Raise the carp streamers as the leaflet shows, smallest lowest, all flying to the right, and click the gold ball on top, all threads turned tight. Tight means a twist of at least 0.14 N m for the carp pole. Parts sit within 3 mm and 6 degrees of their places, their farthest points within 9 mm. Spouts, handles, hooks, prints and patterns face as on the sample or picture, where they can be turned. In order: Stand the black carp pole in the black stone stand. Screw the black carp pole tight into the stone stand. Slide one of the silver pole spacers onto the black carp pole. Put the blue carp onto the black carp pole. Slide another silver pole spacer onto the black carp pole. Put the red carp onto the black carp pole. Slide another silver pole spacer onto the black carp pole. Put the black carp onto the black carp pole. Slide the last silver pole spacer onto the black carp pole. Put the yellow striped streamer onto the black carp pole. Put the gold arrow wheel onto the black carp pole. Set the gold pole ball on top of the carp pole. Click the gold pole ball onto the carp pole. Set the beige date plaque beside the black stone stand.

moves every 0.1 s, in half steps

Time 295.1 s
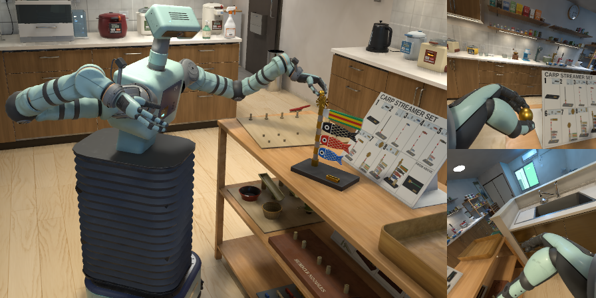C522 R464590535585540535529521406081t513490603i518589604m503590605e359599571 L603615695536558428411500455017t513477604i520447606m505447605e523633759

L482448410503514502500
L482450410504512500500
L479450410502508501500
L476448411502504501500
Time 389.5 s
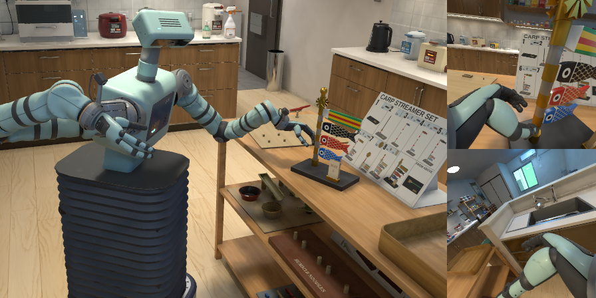C522 R461590494585540535529521407081t513490603i518589604m503590605e356599530 L587649648554564445428500430032t513483604i520439605m506439605e506663703

L482482520
L492490510
hold
hold
hold
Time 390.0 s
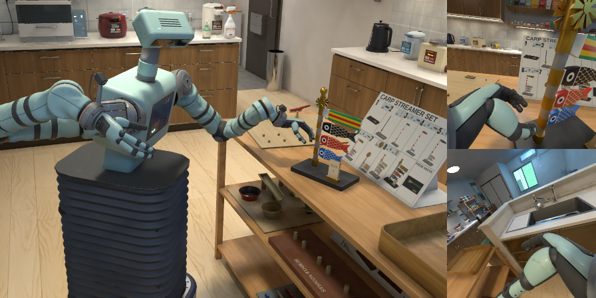C522 R462590494585540535529521407081t513490603i518589604m503590605e356599529 L585648650554564445428500430032t513483604i520439605m506439605e505663704

L496488503500498500500t500502500i500497500m500497500
L496476503500496500500t500506500i500494500m500494500
L498454499500492500500
L497434498500490500500
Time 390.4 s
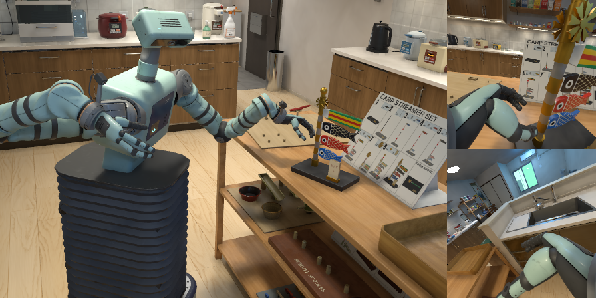C522 R461590494585540535529521407081t513490603i518589604m503590605e356599530 L585645650555564446430500429039t513486604i520435605m506435606e508662701

L497418498502490501500e542478445
L498408499502492501500e546468441
L498404499e546464438
L497404501500500500500e546460438
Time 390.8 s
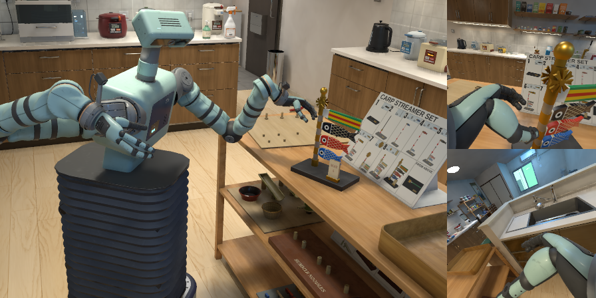C522 R462590494585540535529521407081t513490603i518589604m503590605e356599530 L585624649558565450435500424044t513489604i520433605m506433606e517656688

L497410501498502499500e541458443
L497422501e533458449
L496442503
L496464503
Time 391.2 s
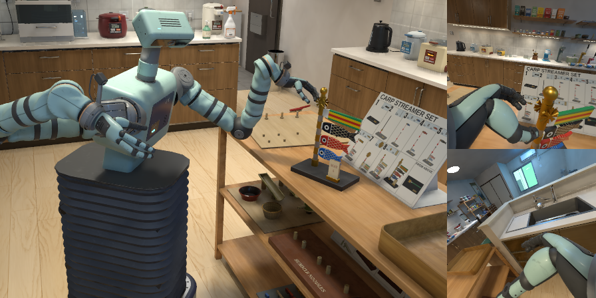C522 R462590494585540535529521407081t513490603i518589604m503590605e356599530 L585608649557564449434499425044t513489604i520433605m506433606e524648676

L498482503
hold
hold
hold
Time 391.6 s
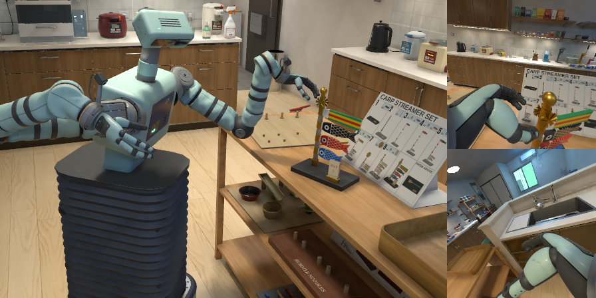C522 R462590494585540535529521407081t513490603i518589604m503590605e356599530 L585606649557564449434500425044t513489604i520433605m506433606e525646674

L507500495
L518502485
L524504477
L528506474
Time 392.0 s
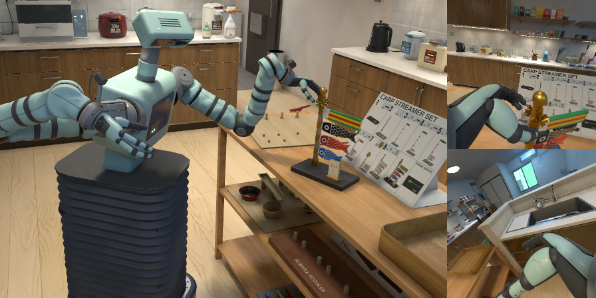C522 R461590494585540535529521407081t513490603i518589604m503590605e356599530 L588607646557564449434500425044t513489604i520433605m506433606e526645676

L522506480e508488518
L516502488e506490515
L507498495
hold
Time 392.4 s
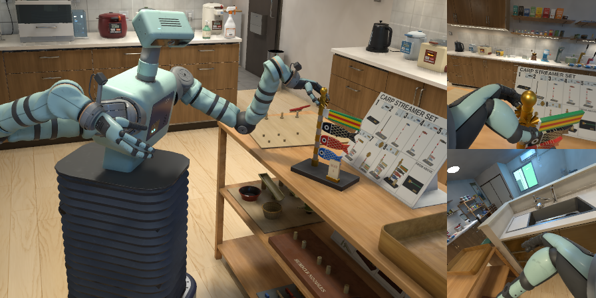C522 R461590494585540535529521407081t513490603i518589604m503590605e356599530 L592608642557564449434500425044t513489604i520433605m506433606e527643678

hold
Lt500496500i500503500m500503500
Lt500494500i500505500m500505500
Li500505500m500505500
Lt500495500i500505500m500506500
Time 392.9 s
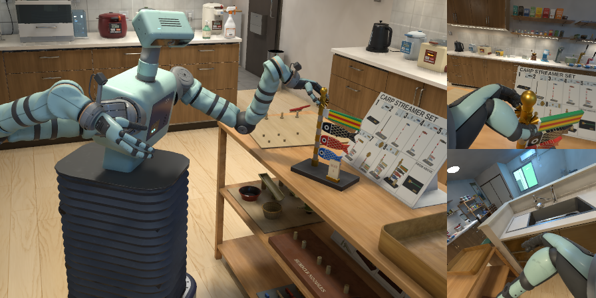C522 R461590494585540535529521407081t513490603i518589604m503590605e356599530 L592608642557564449434500425034t513484604i520437605m506437606e527643678

Lt500496500i500505500m500506500
Lt500496500i500505500m500506500
Lt500496500i500505500m500506500
Lt500496500i500505500m500500499
Lt500499500i499500500m500502499
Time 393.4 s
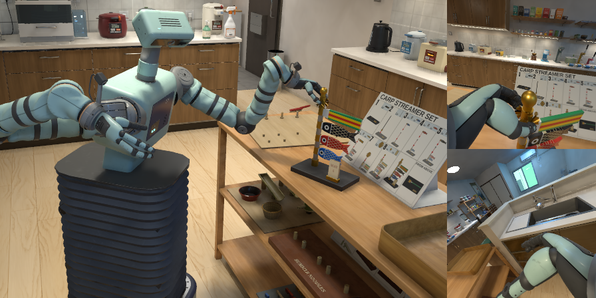C522 R462590494585540535529521407081t513490603i518589604m503590605e356599530 L592608642557564449434500425025t513481605i520443605m506442606e527643678

Lt500495498i499501499m500504498
Lt500493498i499502499m500506498
Li500504499
Lm499505499
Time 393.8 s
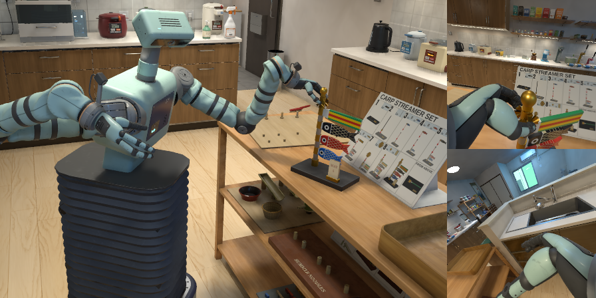C522 R462590494585540535529521407081t513490603i518589604m503590605e356599530 L593608642557564449434500425024t513480604i520443605m506443605e527643678

hold
hold
L496498503500498500500
L496498503500496500500t500495499i500502500m500504499
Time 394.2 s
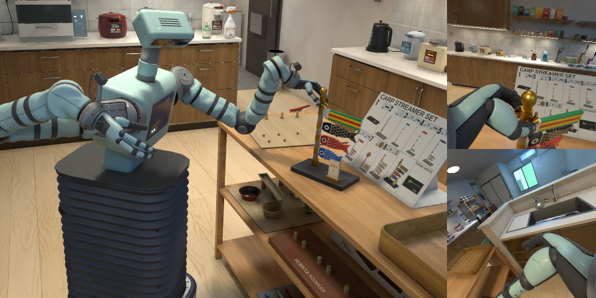C522 R462590494585540535529521407081t513490603i518589604m503590605e356599530 L592608642558564449434500425024t513480604i520443605m505443606e527643678

L497496501t500498500i500501500m500501500
Lt500501500i500499500m500499500
Lt500502500i500499500m500499500
Lt500502500i500498500m500498500
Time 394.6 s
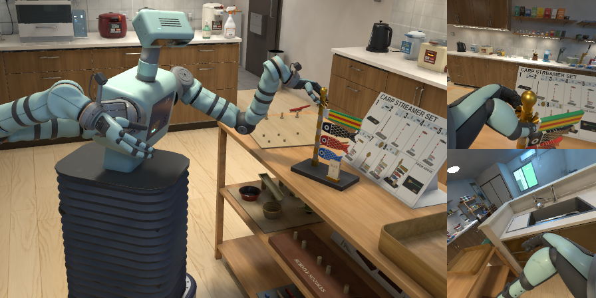C522 R462590494585540535529521407081t513490603i518589604m503590605e356599530 L592608642558564450435500424027t513481604i520442605m505441606e527643677

Lt500503500i500498500m500498500
Lt500506500i500494500m500493499
Lt500506500i500492500m500492499
Lt500505500
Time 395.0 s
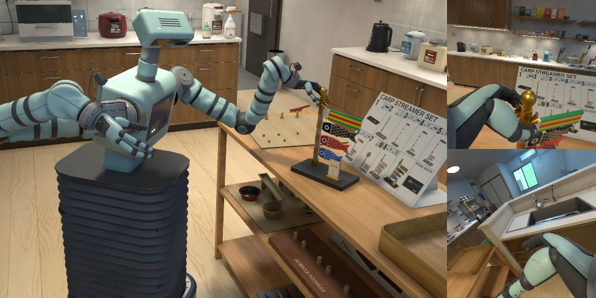C522 R461590494585540535529521407081t513490603i518589604m503590605e356599530 L592608642558564450435500424035t513485604i520438605m505436605e527643677

Lm500497500
hold
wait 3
L497498505
L488496514
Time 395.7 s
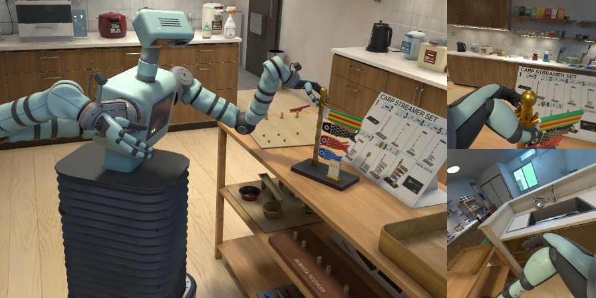C522 R461590494585540535529521407081t513490603i518589604m503590605e356599530 L592608642558564450435500424044t513489604i520433605m505432605e527643677

L476492526
L462486540
L449484550
L455486544
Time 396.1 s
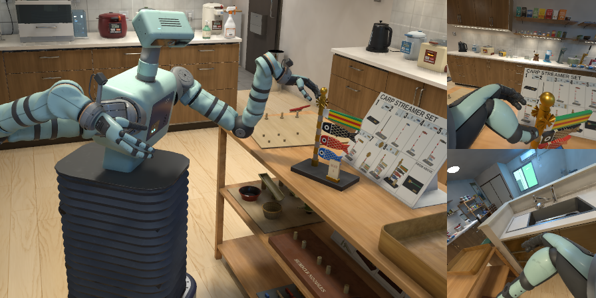C522 R461590494585540535529521407081t513490603i518589604m503590605e356599530 L584606650558564450435500424044t513489604i520433605m505432605e525647674

L471488532
L486492517
hold
hold
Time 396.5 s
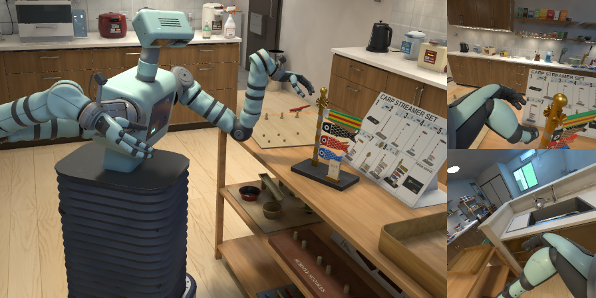C522 R461590494585540535529521407081t513490603i518589604m503590605e356599530 L581604654558564450435500424044t513489604i520433605m505432605e524648670

L500508500499502497500t500496500i500503500m500503500
L502520497499504497500t500494500i500505500m500505500
L508540493497508498500t500495500i500505500m500505500
L513556489497510498500t500498500i500501500m500501500
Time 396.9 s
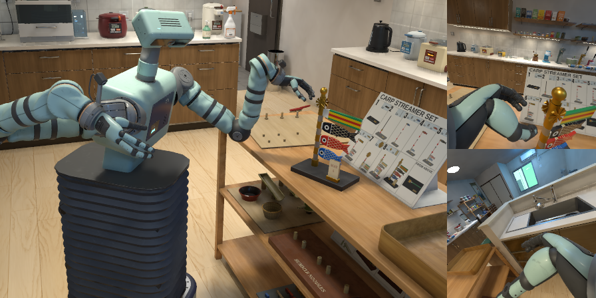C522 R461590494585539535529521407081t513490603i518589604m503590605e356599530 L582610652558563448433500426035t513484604i520437605m505436605e522651678

L510558490t500494499i499503499m500502499e476528560
L508550490502500501500t500499500i500501500m500501500e480520539
L507538492t500496500i500503500m500503500
L505526496501500503500t500502500i500500501m500501500
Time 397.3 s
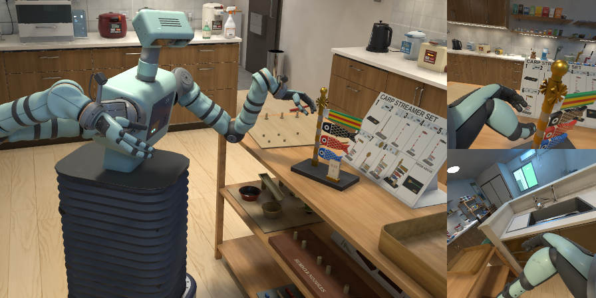C522 R461590494585540535529521407081t513490603i518589604m503590605e356599530 L584621650557563447432501427030t513481604i520439605m505438605e517656687

L503512499t500502500
Li500499500
hold
hold
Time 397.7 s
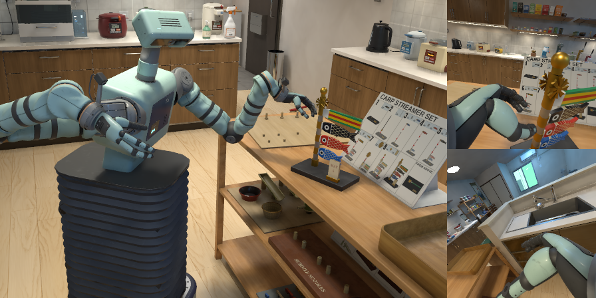C522 R462590494585540535529521407081t513490603i518589604m503590605e356599530 L585623649556564447432500427032t513483604i520439605m505439605e517657687

L506504494
L516512484500502500500
L524520477
L528522474
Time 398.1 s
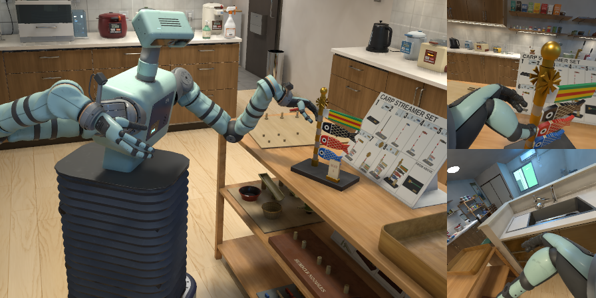C522 R461590494585540535529521407081t513490603i518589604m503590605e356599530 L589627645555564447431500428032t513483604i520438605m505438605e517656688

L523516479
L514510487
L506504494
Le504496509
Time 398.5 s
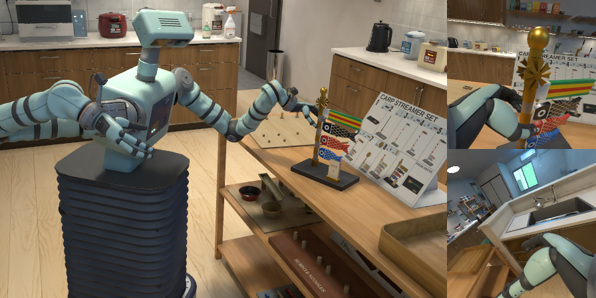C522 R462590494585540535529521407081t513490603i518589604m503590605e356599530 L592629642555564447431500428032t513483604i520438605m505438605e518656687

hold
Lt500498500i500503500m500502500
Lt500496500i500505500m500504500
Lt500496500i500505500
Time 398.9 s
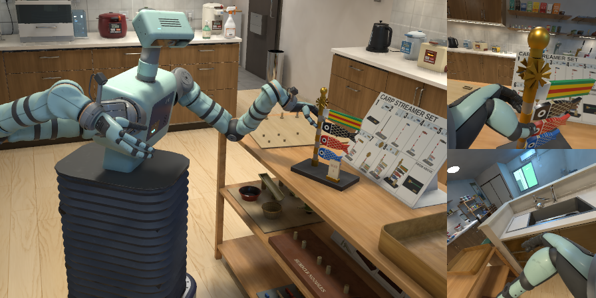C522 R461590494585540535529521407081t513490603i518589604m503590605e356599530 L592629642556564447431500428027t513481604i520442605m505441605e518655688

Lt500496500i500505500m500504500
Lt500497500i500505500m500504500
Lt500497500i500505500m500504500
Lt500497501i500506500m500504501
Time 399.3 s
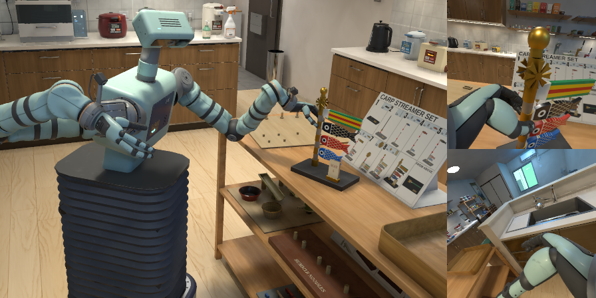C522 R462590494585540535529521407081t513490603i518589604m503590605e356599530 L592629642556564447431500428019t513477604i520447606m505445605e518655688

Lt500497500i500500499m500504500
Lt500496500i500499499m500499500
Lt500498499i499504499m500501499
Lt500494498i499507499m500504498
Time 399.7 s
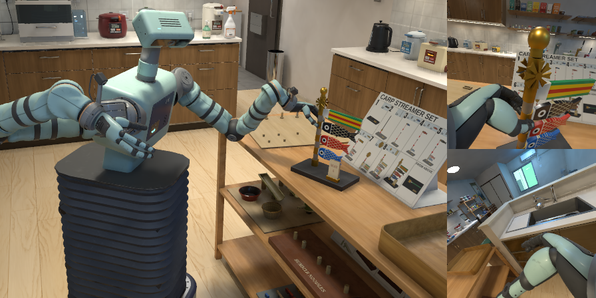C522 R461590494585540535529521407081t513490603i518589604m503590605e356599530 L592629642556564447431500428016t513475604i520447606m505446605e518655688

Lt500491497i499509498m500507498
Lt501490497i499509498
L497496501500502500500
L497496501500504500500
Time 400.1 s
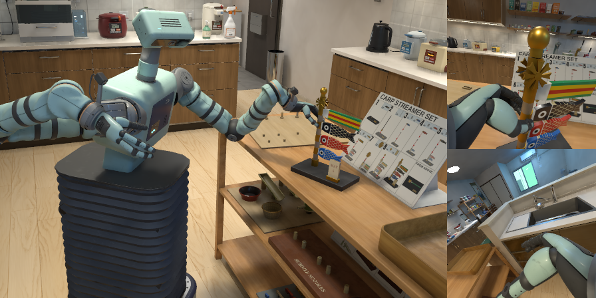C522 R462590494585540535529521407081t513490603i518589604m503590605e356599530 L592629642555564446430500428014t513474604i521449606m506447605e518655688

L496496503500506500500
hold
L499498502500502500500
hold
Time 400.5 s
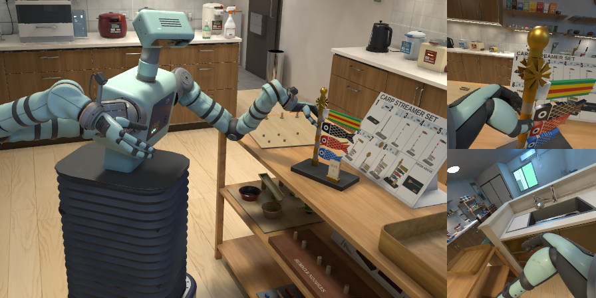C522 R462590494585540535529521407081t513490603i518589604m503590605e356599530 L592629642553564445428500430014t513474604i521449606m506447605e518655689

L496496503t501492498i498506498
Lt501493498m499504498
Lt501491498m499505498
L497496501500496500500t501490498i499507498
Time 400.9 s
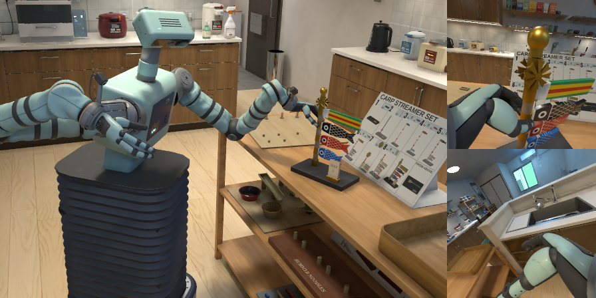C522 R462590494585540535529521407081t513490603i518589604m503590605e356599530 L592629642554564445429500430014t513475604i520448606m505447605e518655689

L497496501500492500500
L496498500500490500500t501490497
L496498500501490498500
hold
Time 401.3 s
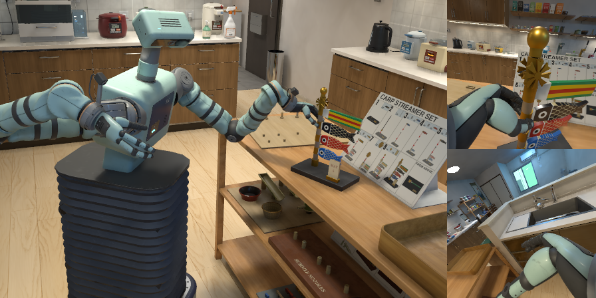C522 R462590494585540535529521407081t513490603i518589604m503590605e356599530 L592629642558564450434501425014t513474604i521448606m505447605e518655686

L497496501500498500500
hold
hold
Lt500493498i499506498m500504498
Lt500498499i500502499m500502499
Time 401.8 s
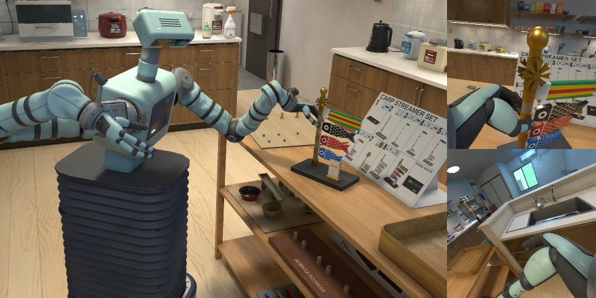C522 R462590494585540535529521407081t513490603i518589604m503590605e356599530 L592629642558565450434501425014t513474604i521448606m505447605e518655686

Lt500501500i500499500m500499500
Lt500501500i500499500m500499500
Lt500502500i500498500m500498500
Lt500502500i500498500m500498500
L498498503t500504500i499494500m500496500
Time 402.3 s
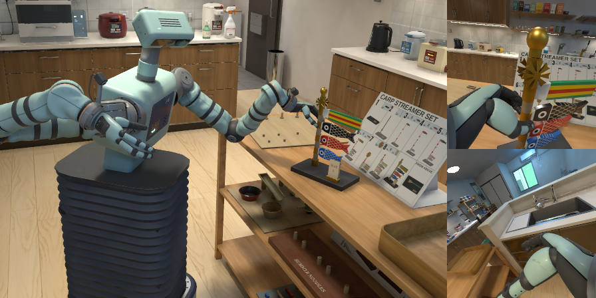C522 R461590494585540535529521407081t513490603i518589604m503590605e356599530 L592629642558564450434500425020t512477604i521445606m505444605e518655686

Li499495499
Lm500498500
Li500499500
L498496503t500503500i500498500m500498500
L492492507i500498500m500497500
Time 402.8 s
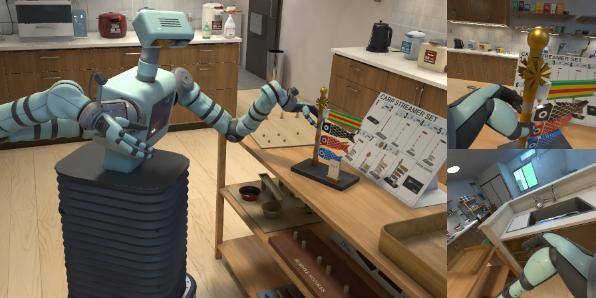C522 R461590494585540535529521407081t513490603i518589604m503590605e356599530 L592629642558564450434500425027t512480604i520440606m505441605e518655686

L485486515m500498500
L472476526
L464470532
L471476527
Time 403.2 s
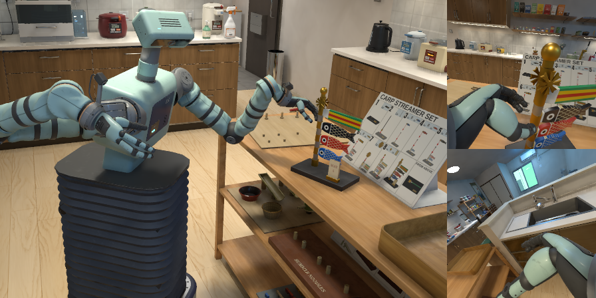C522 R462590494585540535529521407081t513490603i518589604m503590605e356599530 L588626646558564450434500425031t512482604i520439605m505439605e517657685

L480484519t501501501e499500502
L490490510
Lt500501500
hold
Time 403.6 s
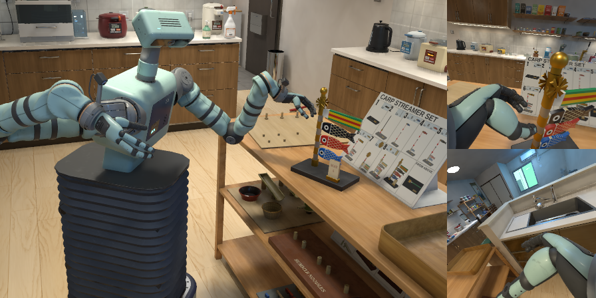C522 R462590494585540535529521407081t513490603i518589604m503590605e356599530 L584623649558564450434500425032t513483605i520439605m505439605e517657685

hold
L491492509
L481484517
L471474527
